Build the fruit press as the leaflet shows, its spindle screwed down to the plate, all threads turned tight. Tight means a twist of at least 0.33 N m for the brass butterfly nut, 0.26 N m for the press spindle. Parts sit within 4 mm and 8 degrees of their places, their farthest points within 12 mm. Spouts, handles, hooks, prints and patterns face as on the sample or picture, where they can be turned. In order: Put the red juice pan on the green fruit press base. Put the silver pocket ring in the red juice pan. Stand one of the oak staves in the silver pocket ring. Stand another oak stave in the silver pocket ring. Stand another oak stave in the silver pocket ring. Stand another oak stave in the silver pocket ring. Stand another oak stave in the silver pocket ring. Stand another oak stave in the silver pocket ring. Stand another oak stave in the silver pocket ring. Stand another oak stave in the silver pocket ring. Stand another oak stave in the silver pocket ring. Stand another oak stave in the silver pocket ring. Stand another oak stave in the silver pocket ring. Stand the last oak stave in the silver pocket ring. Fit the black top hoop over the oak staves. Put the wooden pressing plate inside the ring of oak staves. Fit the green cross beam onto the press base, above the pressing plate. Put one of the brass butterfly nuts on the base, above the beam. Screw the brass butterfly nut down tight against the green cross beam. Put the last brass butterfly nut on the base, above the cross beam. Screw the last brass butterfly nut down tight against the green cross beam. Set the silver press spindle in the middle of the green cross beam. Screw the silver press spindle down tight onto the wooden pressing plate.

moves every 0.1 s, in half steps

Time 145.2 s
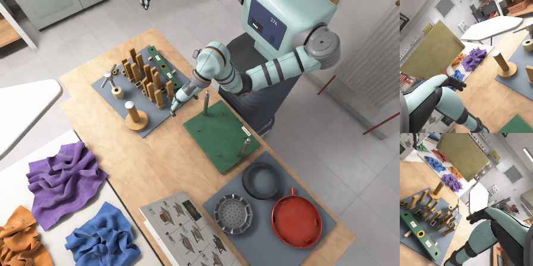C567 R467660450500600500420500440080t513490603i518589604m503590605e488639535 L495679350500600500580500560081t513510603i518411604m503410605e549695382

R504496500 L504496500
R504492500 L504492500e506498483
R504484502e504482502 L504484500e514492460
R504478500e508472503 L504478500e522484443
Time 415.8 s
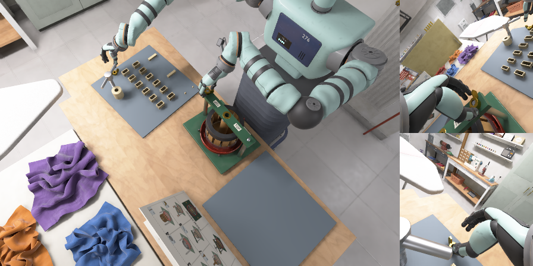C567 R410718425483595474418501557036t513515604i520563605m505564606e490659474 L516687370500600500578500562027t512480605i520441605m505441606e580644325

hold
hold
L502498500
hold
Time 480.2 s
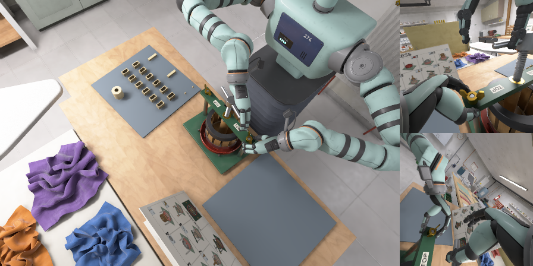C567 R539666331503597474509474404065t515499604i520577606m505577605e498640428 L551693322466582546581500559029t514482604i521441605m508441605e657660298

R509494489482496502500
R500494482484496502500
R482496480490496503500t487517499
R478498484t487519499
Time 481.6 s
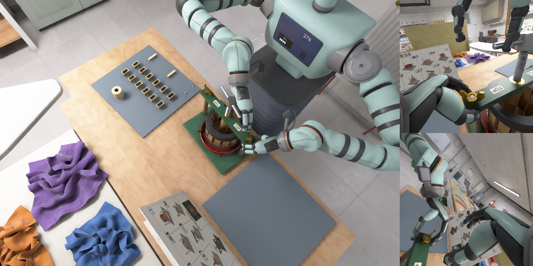C567 R540666328503594466510466407064t517496604i520574606m506572605e498643427 L551693321466582547581500559034t513486604i521440605m507440605e657660298

R509492509t496508501 Lt501500500i500497500m501498500
R509486511i500497500 L500490504t500502499i500495500m501495500
R505468509t498503500i500501499m500499499 L500472504t500507499i500491500m499491500
R501448508t499515500i499495499m500493498 L502446504t500511500i499489500m498489500
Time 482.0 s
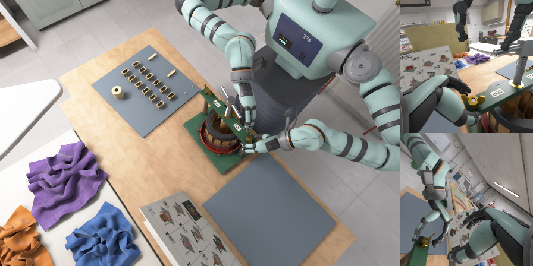C567 R541661329503594466510465407056t513503605i520572605m506570605e498641427 L551689321466582547581500559044t513490604i521433605m507433606e657658298

R493440523502504500500t501530496i499486498m499486496 L510420497491508495500t500508500i499493500m498492500
R481440544506510501500t499499500i500499500m500502501 L518402486483518488500t500503501
R466450568510514501500t499496500m500506502 L533398476472528483500
R452464590512518501500i501505501m500507502 L550402466461536480500t500498500
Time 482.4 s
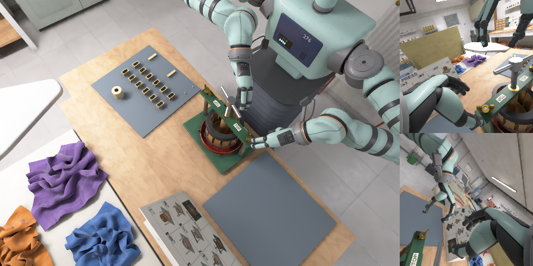C567 R535650340500596470503470405045t513511605i520569605m505569605e497631435 L557669316481591536589501545055t513495605i520428605m506427605e658645298

R445476601514520500500t500496499i500503500m500503500 L560408459458540481500
R444484605516520498500t500498500 L562414459456540483500
R444488605516522498500t500498500 L558430461460536486500
R443490603516522498500m500501500 L550450466465530490500
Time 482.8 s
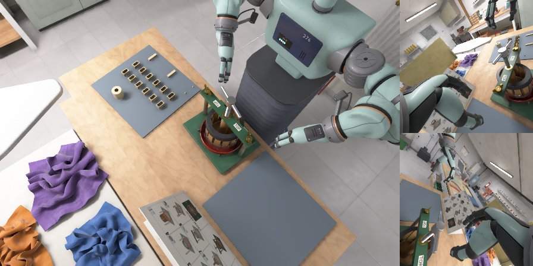C567 R523647362497598481487480403049t513508605i520570605m505570605e494625456 L570653306498600509598501518054t513494604i520428605m506427605e663636301

R441490603516522498500 L535486476475520495500
R441492603516522498500 L517522488488510497500
R441496603516520496500 L506524497496504498500
R441500603516520496500 L502508502498502498500
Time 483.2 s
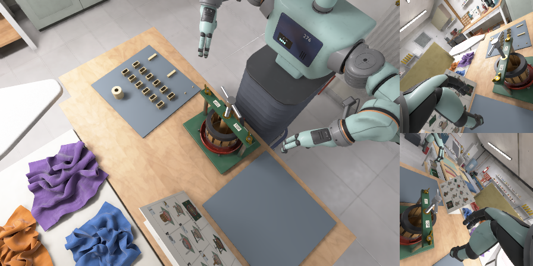C567 R512646382496599490473489404050t513508605i520570605m505571605e496623477 L574655303500600500599500511054t513494604i520428605m506427605e667636303

R446512593514520496500
R457526577512518497500
R473536549510512497500
R490540521 L502498500
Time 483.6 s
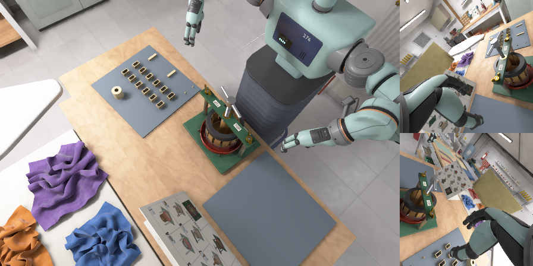C567 R502653399499600499461498408050t513508605i520570605m505571605e501625492 L574656304500600500599500510054t513494604i520428605m506427605e666636303

R499528506
R500510502
hold
hold
hold
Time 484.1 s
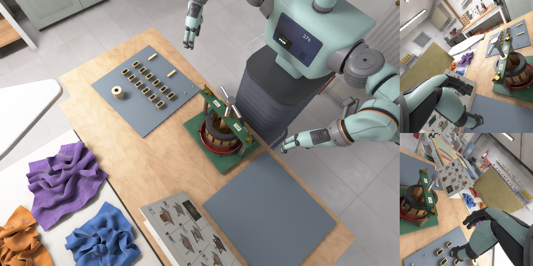C567 R502655399499600499461499408050t513508605i520570605m505571605e501626493 L574656303500600500599500510054t513494604i520428605m506427605e666636303

hold
hold
hold
hold
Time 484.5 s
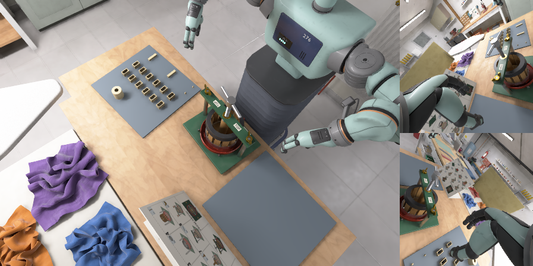C567 R502655399499600499461499408050t513508605i520570605m505571605e501626493 L574656303500600500599500511054t513494604i520428605m506427605e666636303

hold
hold
hold
hold
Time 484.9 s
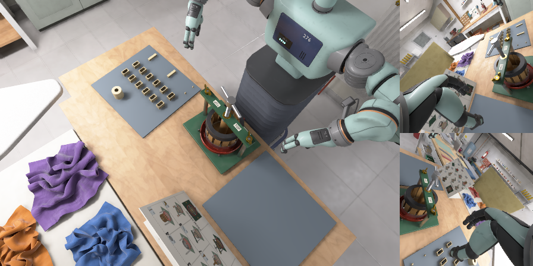C567 R502655399499600499461499408050t513508605i520570605m505571605e501626493 L574656303500600500599500511054t513494604i520428605m506427605e666636303

done
